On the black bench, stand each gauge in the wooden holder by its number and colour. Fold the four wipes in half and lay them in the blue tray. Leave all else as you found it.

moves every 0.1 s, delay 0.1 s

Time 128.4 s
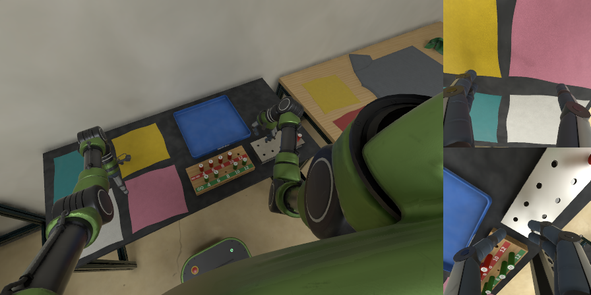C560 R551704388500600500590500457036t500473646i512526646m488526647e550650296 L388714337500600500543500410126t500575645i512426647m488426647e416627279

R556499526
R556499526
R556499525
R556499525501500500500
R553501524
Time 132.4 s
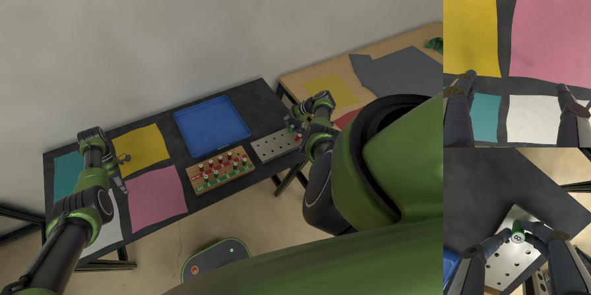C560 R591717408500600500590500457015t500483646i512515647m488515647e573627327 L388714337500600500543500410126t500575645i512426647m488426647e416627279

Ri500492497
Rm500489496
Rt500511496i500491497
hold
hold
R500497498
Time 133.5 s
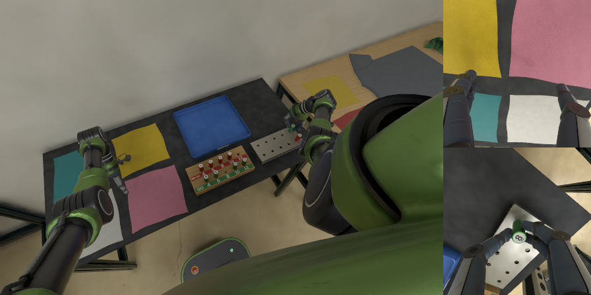C560 R591715407500600500590500457012t500485645i512515647m488514647e572628326 L388714337500600500543500410126t500575645i512426647m488426647e416627279

R500475498
R500471498
R500468498
R498468497
R491472492t500512495i500490496
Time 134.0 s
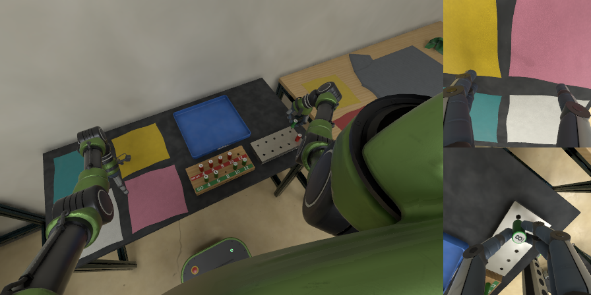C560 R591704407500600500590500457012t500485645i512515647m488514647e570632322 L388714337500600500543500410126t500575645i512426647m488426647e416627279

R480477485t500513494i500489495m500488495
R468486477t500515494i500488495m500486495
R459492472499500500500i500487495
R454497468t500515494
R452498467
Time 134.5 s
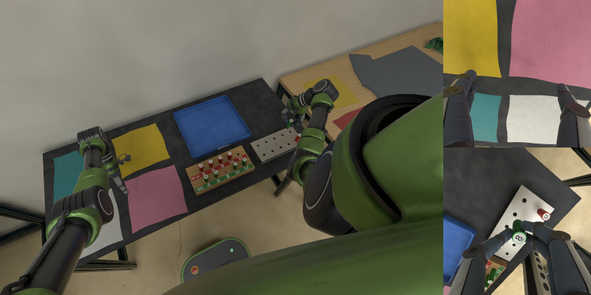C560 R580697400500600500590500457011t500486645i512515646m488514647e564640313 L388714337500600500543500410126t500575645i512426647m488426647e416627279

R452499467
R452499467
R453499467
R453499467499500500500
R453499467
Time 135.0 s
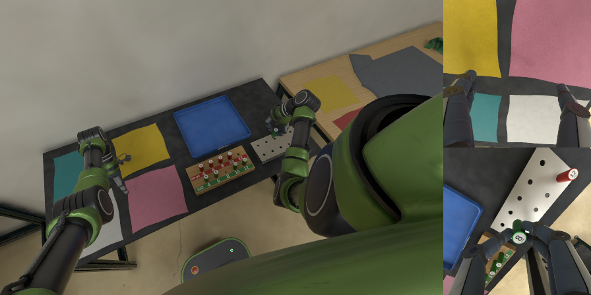C560 R560696386500600500590500457011t500486645i512515646m488514647e553649297 L388714337500600500543500410126t500575645i512426647m488426647e416627279

R453499467499500499500
R453499467
R453499468t500510496i500491496m500490496
R453499468
R454500468
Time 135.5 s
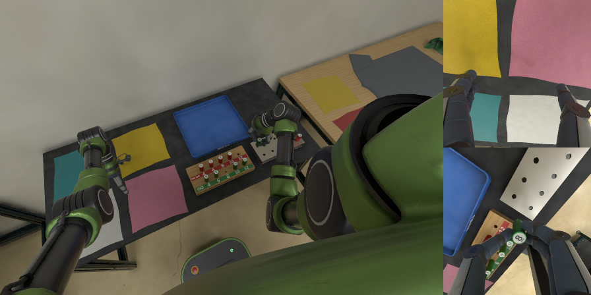C560 R540696373502600499590498457012t500485645i512515646m488514647e546653282 L388714337500600500543500410126t500575645i512426647m488426647e416627279

R453500467i500491497
R453499467500500500500t500512496m500489496
R453499467t500511496m500490496
R454499468
R454500468499500500500
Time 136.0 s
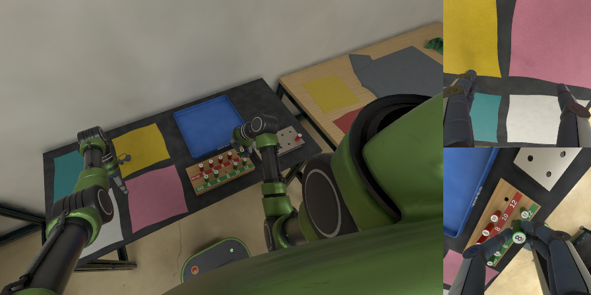C560 R519696360502600499590497457012t500485645i512515646m488514647e544655269 L388714337500600500543500410126t500575645i512426647m488426647e416627279

R456501469m500489496
R466509476m500490496
R479519485
R491527492m500489496
R497529496m500490496
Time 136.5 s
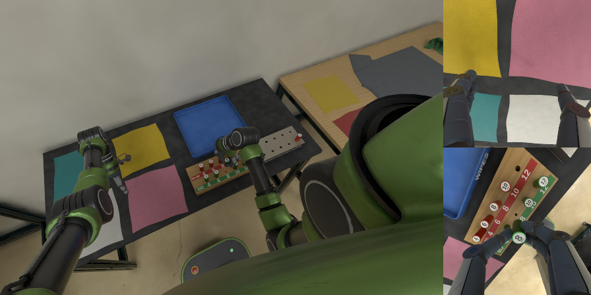C560 R504700350503600498590496457012t500485645i512515646m488514647e546654262 L388714337500600500543500410126t500575645i512426647m488426647e416627280

R500527499i500490496m500489496
R500523500
R501517499
R500511499i500491497m500490496
hold
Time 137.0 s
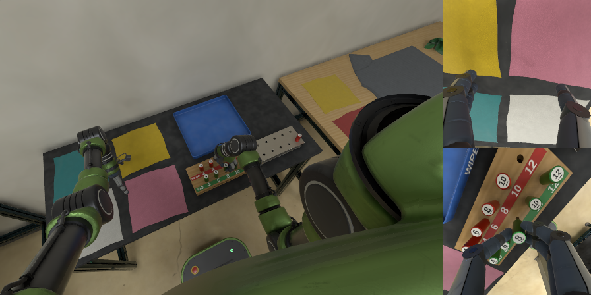C560 R504711349502600498590497457012t500485645i512515646m488514647e547654261 L388714337500600500543500410126t500575645i512426647m488426647e416627279

R500502499
hold
hold
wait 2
R502500500
hold
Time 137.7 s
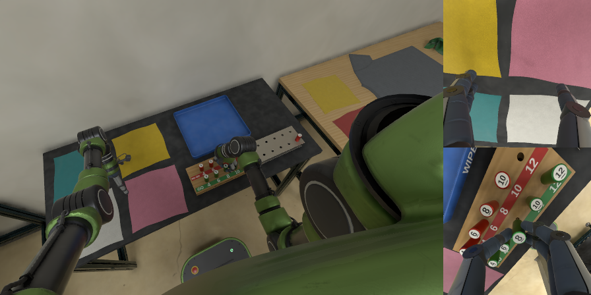C560 R504712349502600498590497457012t500485645i512515646m488514647e547654261 L388714337500600500543500410126t500575645i512426647m488426647e416627279

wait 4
R500500499
hold
hold
hold
R500500500
hold
hold
R500500499
